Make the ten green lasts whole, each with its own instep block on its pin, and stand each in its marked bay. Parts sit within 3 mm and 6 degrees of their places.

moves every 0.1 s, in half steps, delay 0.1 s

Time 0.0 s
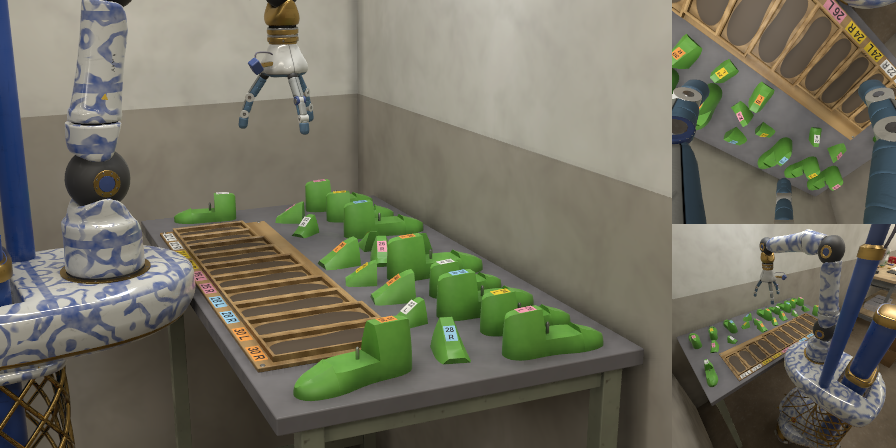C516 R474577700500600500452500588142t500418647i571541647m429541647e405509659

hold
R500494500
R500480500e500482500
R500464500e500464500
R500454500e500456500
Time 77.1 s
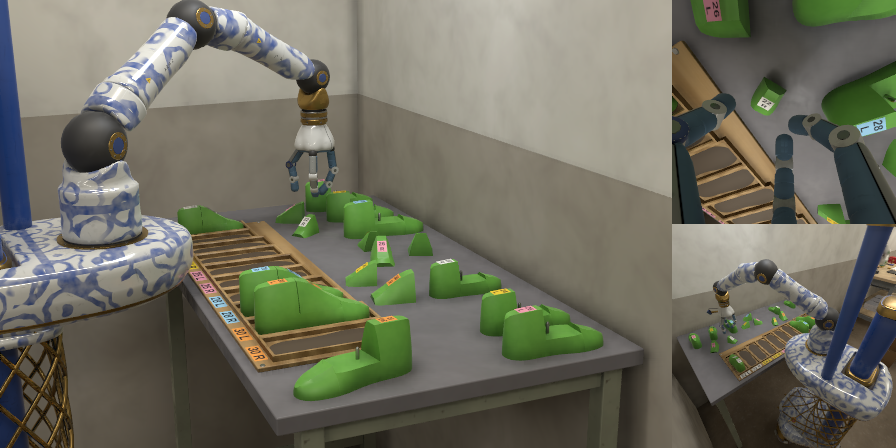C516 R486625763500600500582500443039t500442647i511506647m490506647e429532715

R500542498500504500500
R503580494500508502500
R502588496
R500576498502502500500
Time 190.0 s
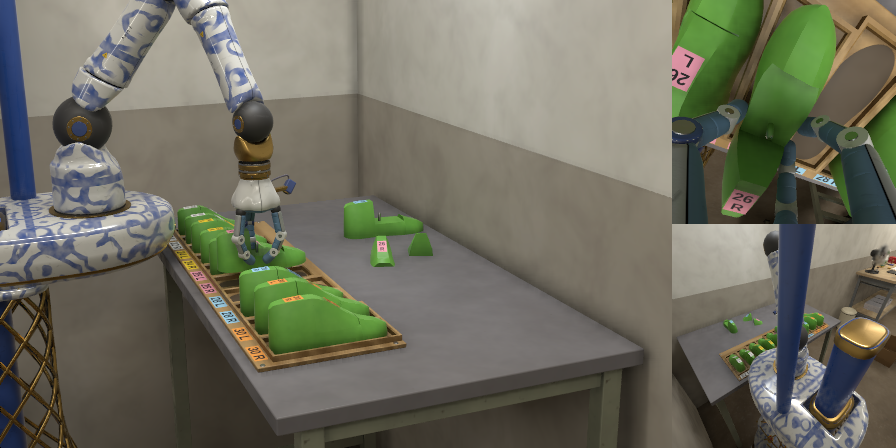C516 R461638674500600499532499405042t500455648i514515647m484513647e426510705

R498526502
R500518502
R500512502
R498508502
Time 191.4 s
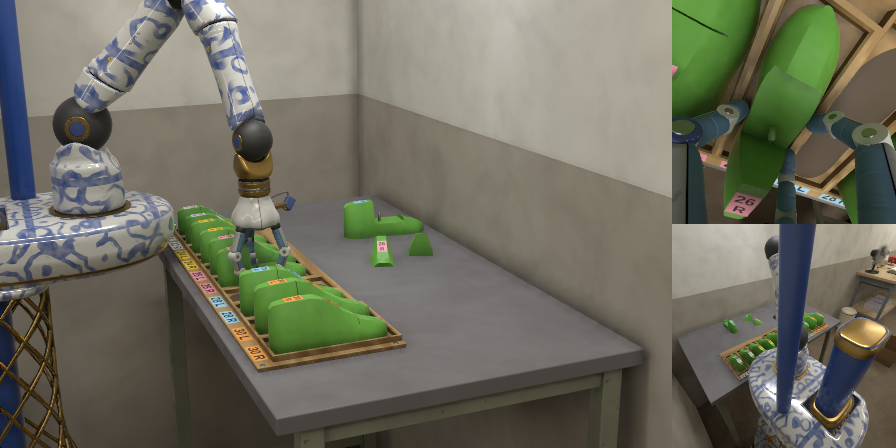C516 R460643674500600499533499405058t500454648i524520645m473519645e429512704

Ri498501502m501501502
Ri495499501m505499501
Ri496499500
R500500500i494498500
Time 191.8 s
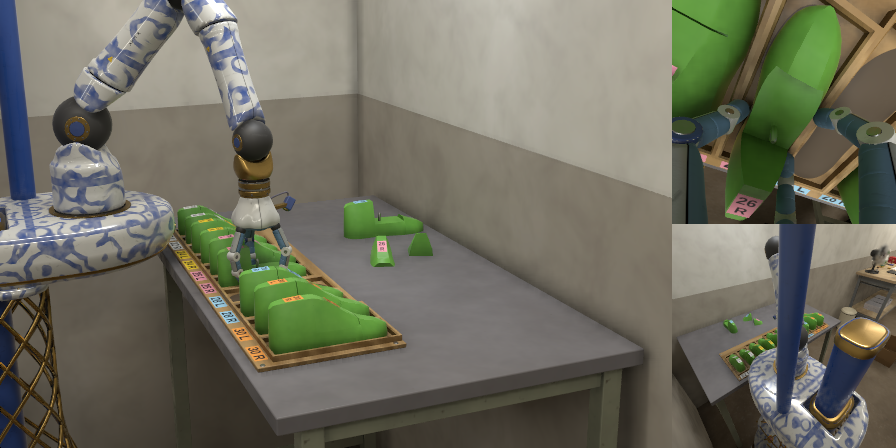C516 R460643674500600499533499405063t500455648i529523647m469521647e429512704

Ri492498500
R500496500i494498500
R500470500i499499500
R502440500500498500500i503500500
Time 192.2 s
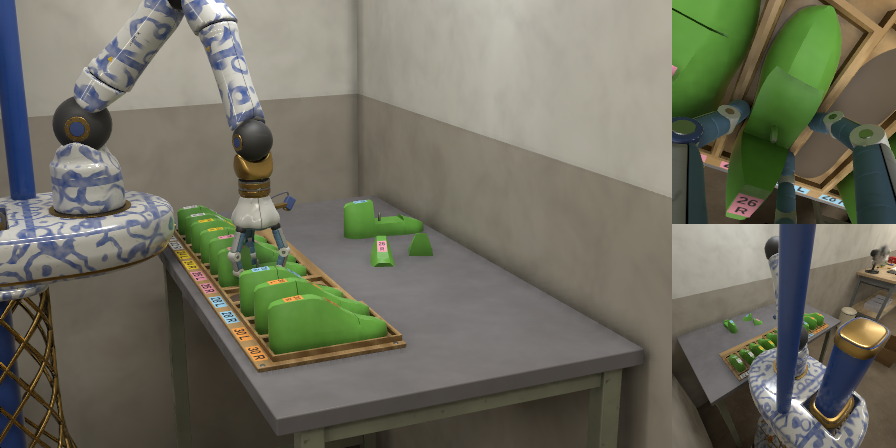C516 R460642674500600499533499405058t500455648i522521647m471520647e427511705

R510420505500492500500t500499500i506500500m500499500
R511444507i506498500m499498500
R506480505500498500500i505498499
Ri504498499
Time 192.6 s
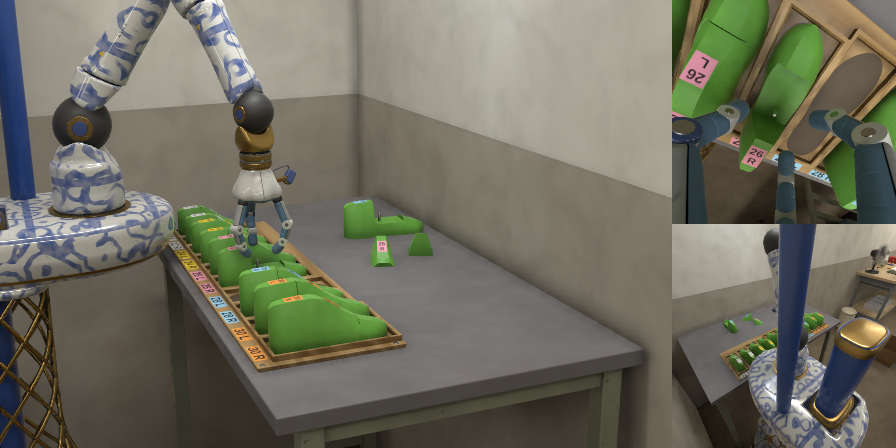C516 R461630675501600499536499407061t500455648i527520647m470520647e420506707

hold
R511494507500494500500
R547474531500474500500
R581464551500456502500
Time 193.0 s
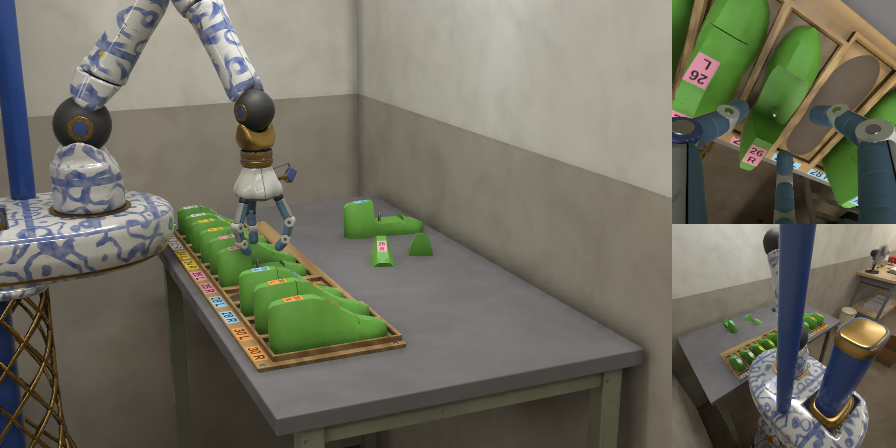C516 R464629676501600499540499408062t500454648i531518647m470519647e420506709

R596476563500448502500
R600494563500446500500
R600502563502446498500
R600502563502446498500
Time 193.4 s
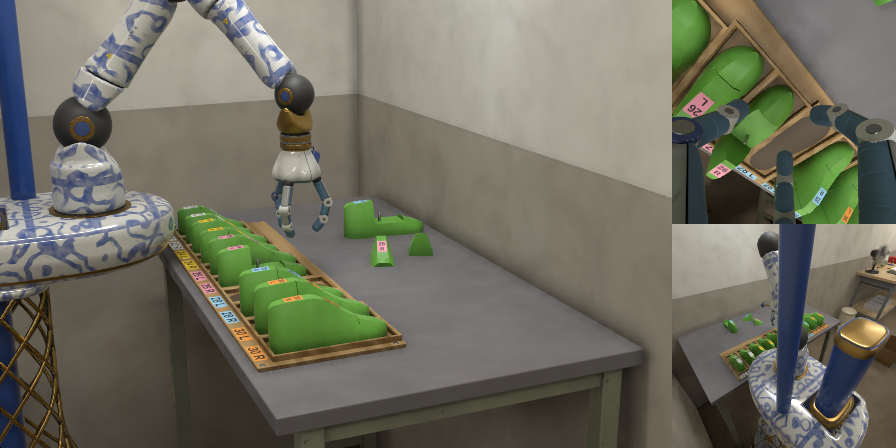C516 R484624689500600499571499430062t500454648i531518647m470519647e428512713

R600502563502446500500
R600502565502446500500
R598504563502446498500
R596508561502446498500
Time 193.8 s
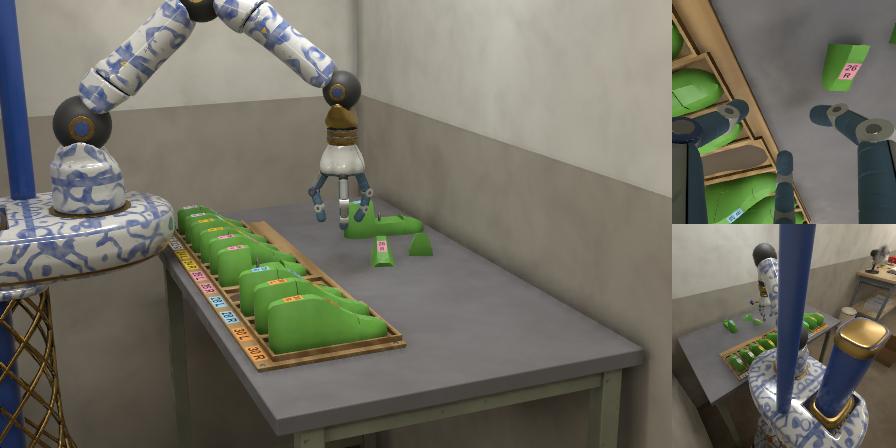C516 R506625703499600499593501464062t500454648i531518647m470519647e439523715

R591518556502450498500
R577528549502458498500
R555528534500470498500
R532522520500482498500
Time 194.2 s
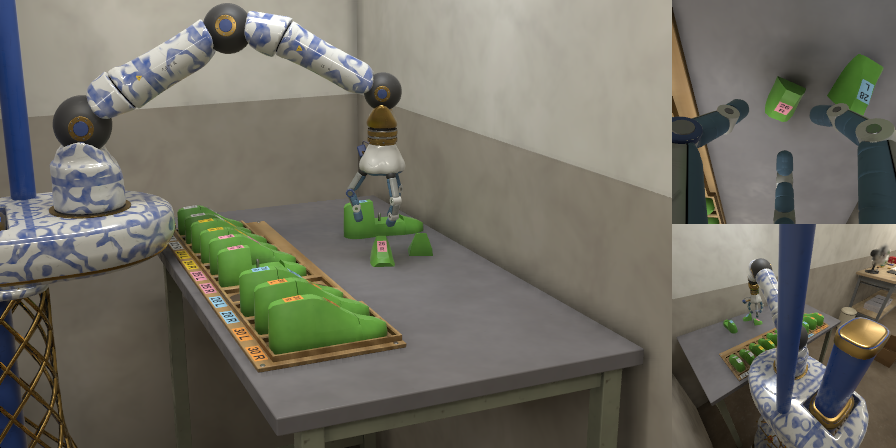C516 R524629714499600500600501498062t500454648i531518647m470519647e450539716

R513512507
hold
R500500498
hold
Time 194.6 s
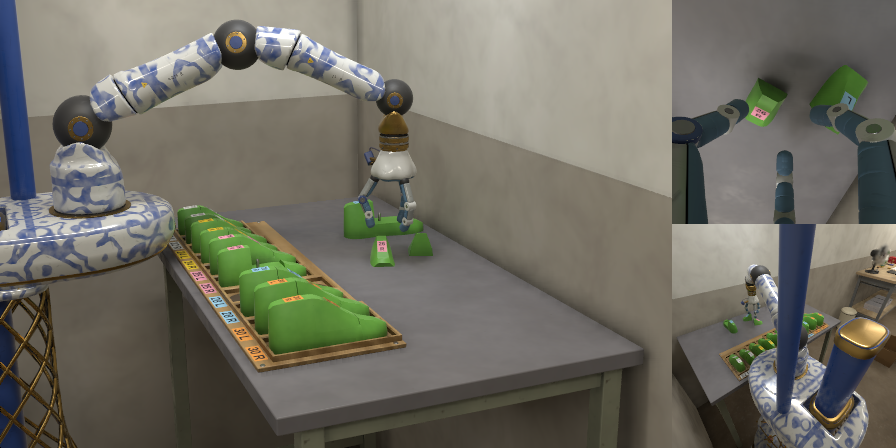C516 R527631716500600500600500503062t500454648i531518647m470519647e451542716

Rt500486499i492495501m509494500
Rt500482499i494496502m506495502
Ri493496502m506495502
Ri493495501m508495501
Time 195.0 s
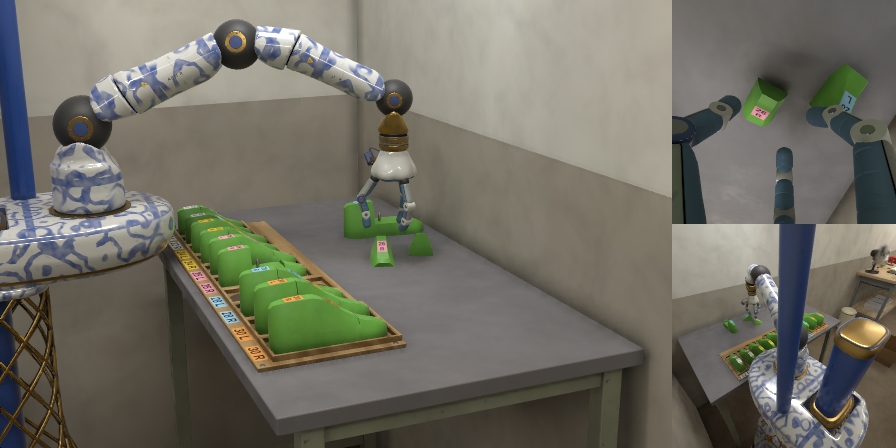C516 R527631716500600500600500503063t500440647i526515648m475514648e451542716

Ri491495500m510495499
Ri490494499m511494498
Ri490494498m509495498
hold
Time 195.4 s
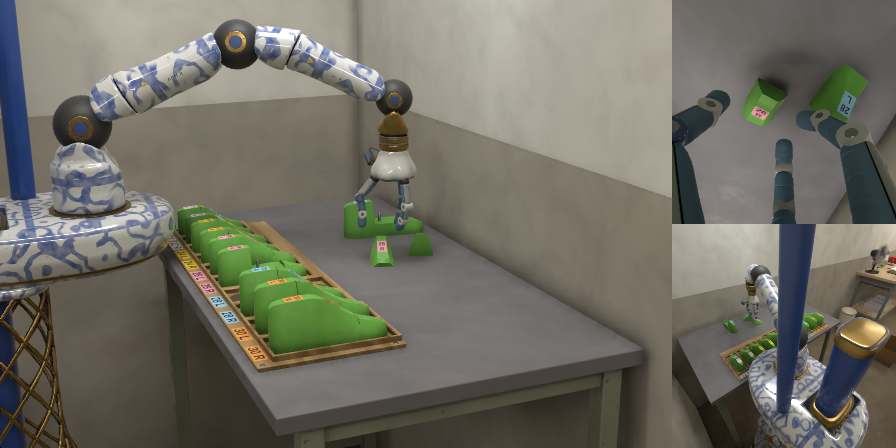C516 R527631716500600500600500503050t500437647i516509648m485508648e451542716

hold
hold
R502520498502500498500t500499500
R503544494
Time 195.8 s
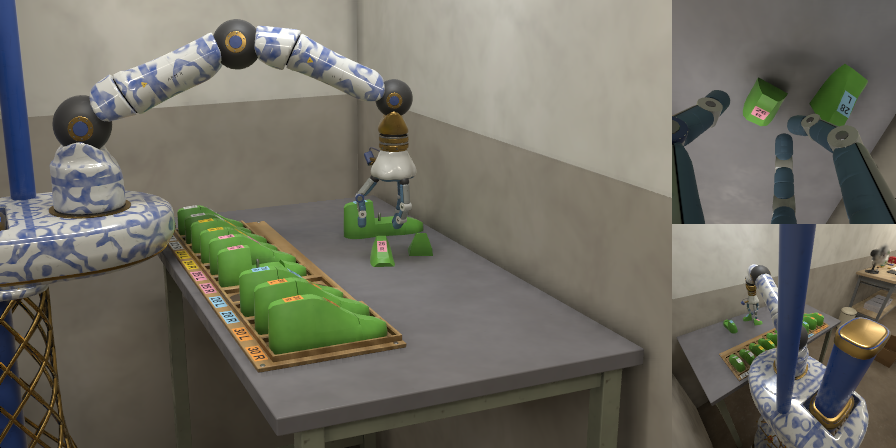C516 R527631716500600500600500503043t500437647i511506647m490506647e451542716

R502560496
R500566500
R498554502
R498534500
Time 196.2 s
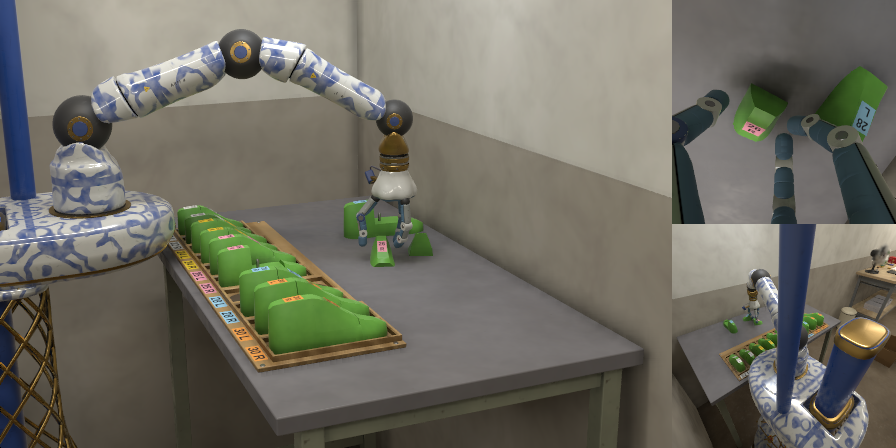C516 R527644715500600501600500503043t500436647i511506647m490506647e454549716

R498514500
hold
R500500500
hold
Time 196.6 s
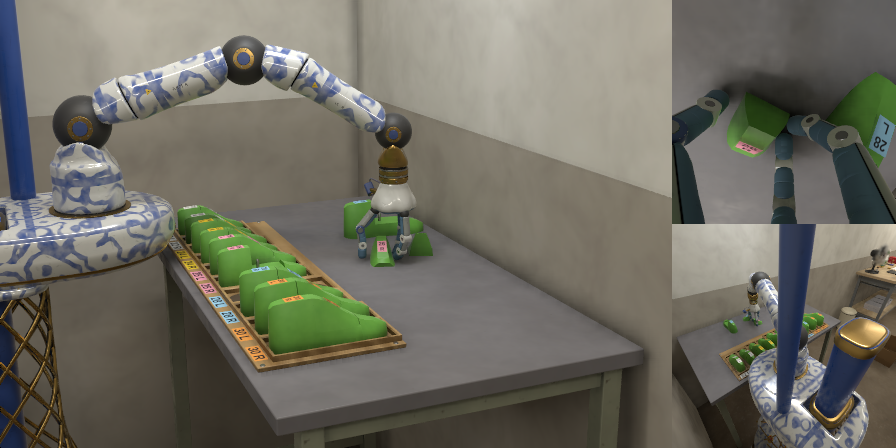C516 R527647715500600501600499503043t500436647i511506647m490506647e454549716

Rt500514500
Rt500520501
Rt500511503
Rt500517499
Rt500521496i499498499m500499499
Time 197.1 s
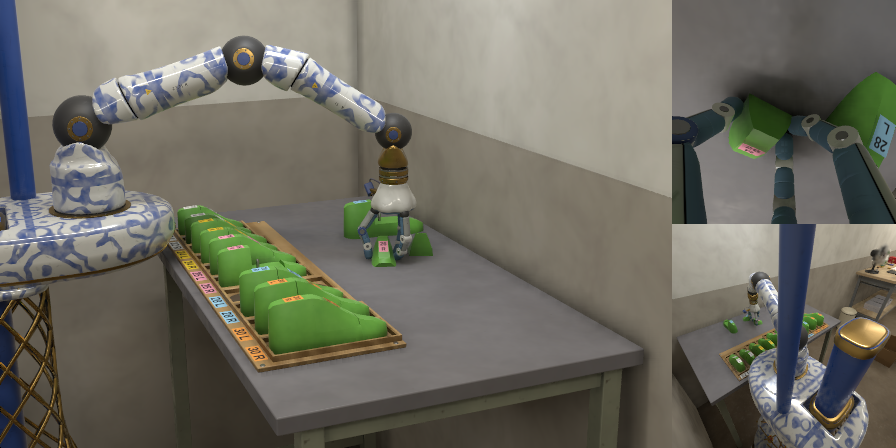C516 R527647715500600501600499503034t500450649i510507647m490507647e454549716

Rt500520496i499497499m500497499
Ri499493498m500493498
Ri498489497m502489497
Ri496488496m504487496
Ri495487495m505487496
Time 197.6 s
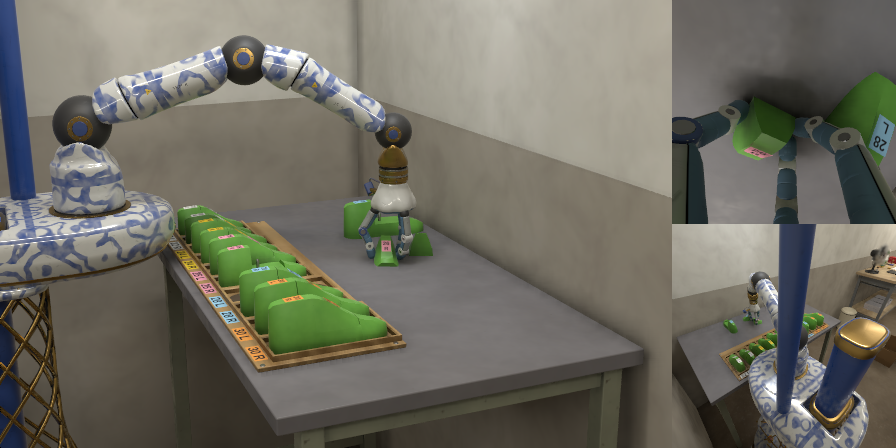C516 R527647715501600501600499503033t500455648i510510647m489510647e454549716

hold
hold
R487472495500492500500
R473440487500478500500
R448408474500458500500
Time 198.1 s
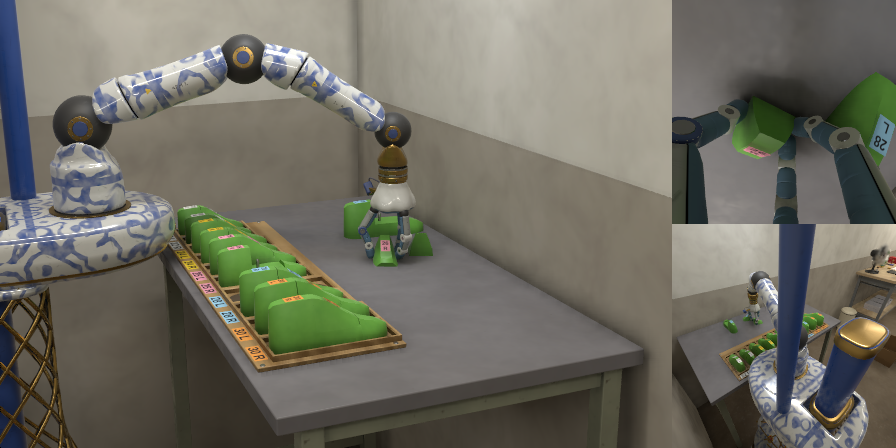C516 R525643715501600501600499507032t500455648i510509647m491509647e452543715

R428398462500440500500
R408418454500428500500
R401450449500420500500
R397478449502416502500
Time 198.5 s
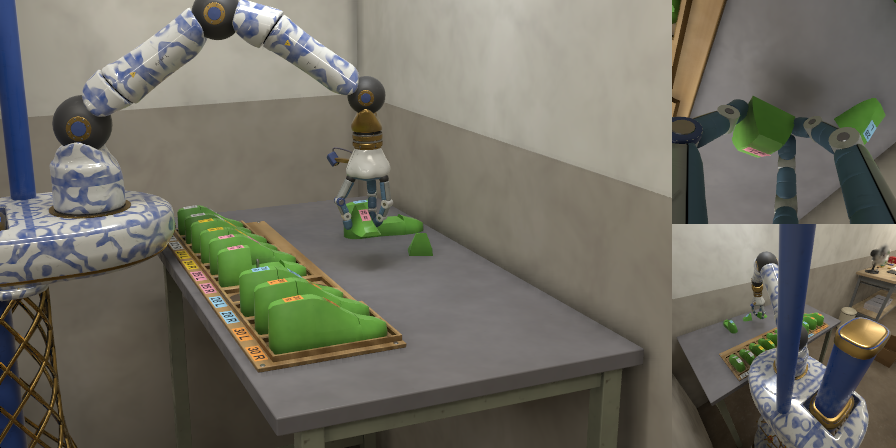C516 R509626706502600501586498551032t500455648i510509647m491509647e437520707

R397492449502416502500
R397498449500416502500
R395498448500418502500e439456465
R395498448500418502500
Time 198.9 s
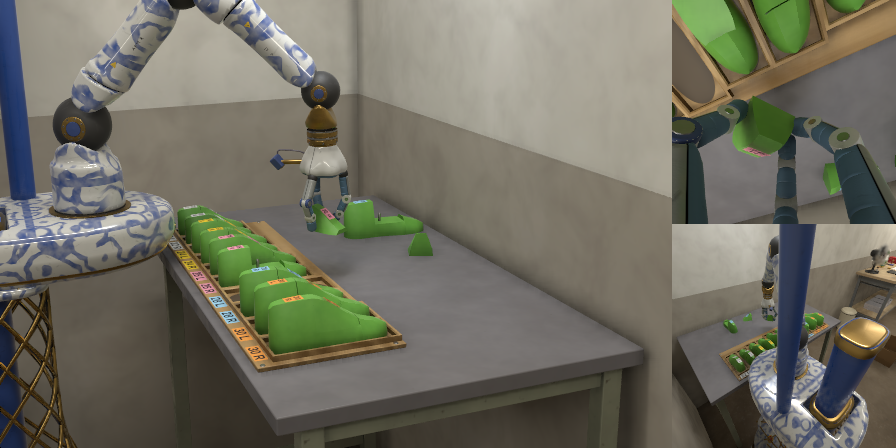C516 R486624695501600502540498592032t500455648i510509647m491509647e423508698

R397498449502418500500
R405498452502422500500
R416498457500432502500
R439498469500450502500
